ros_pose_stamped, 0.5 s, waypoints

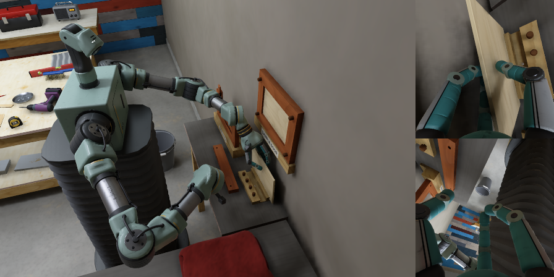R 382 -202 969, -7 64 -76, -99 -11 0, 37, tips 0 -62 147, 7 4 147, -8 4 147. L 653 -109 933, 46 -47 -76, -88 -36 -31, 13, tips 0 29 147, 7 -3 148, -6 -3 148. Base. Camera 366 -965 1841, 5 76 -65, 99 -11 -5
right_pose: {position: {x: 0.3822, y: -0.2015, z: 0.9689}, orientation: {x: -0.698, y: 0.627, z: 0.258, w: 0.229}}
right_gripper: {position: 0.0366}
right_thumb: {thumb_x: 0.0000, thumb_y: -0.0621, thumb_z: 0.1467}
right_index: {index_x: 0.0073, index_y: 0.0040, index_z: 0.1467}
right_middle: {middle_x: -0.0077, middle_y: 0.0038, middle_z: 0.1471}
left_pose: {position: {x: 0.6534, y: -0.1095, z: 0.9335}, orientation: {x: 0.748, y: -0.564, z: 0.345, w: 0.051}}
left_gripper: {position: 0.0130}
left_thumb: {thumb_x: 0.0000, thumb_y: 0.0291, thumb_z: 0.1469}
left_index: {index_x: 0.0071, index_y: -0.0032, index_z: 0.1476}
left_middle: {middle_x: -0.0061, middle_y: -0.0028, middle_z: 0.1476}
base: {forward: 0.0000, left: 0.0000, turn_left: 0.000}

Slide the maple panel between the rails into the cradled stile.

right_pose: {position: {x: 0.3822, y: -0.2013, z: 0.9690}, orientation: {x: -0.699, y: 0.627, z: 0.258, w: 0.228}}
right_gripper: {position: 0.0364}
right_thumb: {thumb_x: 0.0000, thumb_y: -0.0621, thumb_z: 0.1468}
right_index: {index_x: 0.0073, index_y: 0.0036, index_z: 0.1465}
right_middle: {middle_x: -0.0073, middle_y: 0.0036, middle_z: 0.1468}
left_pose: {position: {x: 0.6501, y: -0.1093, z: 0.9348}, orientation: {x: 0.748, y: -0.573, z: 0.327, w: 0.074}}
left_gripper: {position: 0.0015}
left_thumb: {thumb_x: 0.0000, thumb_y: 0.0157, thumb_z: 0.1432}
left_index: {index_x: -0.0069, index_y: 0.0040, index_z: 0.1392}
left_middle: {middle_x: 0.0076, middle_y: 0.0045, middle_z: 0.1392}
base: {forward: 0.0000, left: -0.0001, turn_left: 0.000}
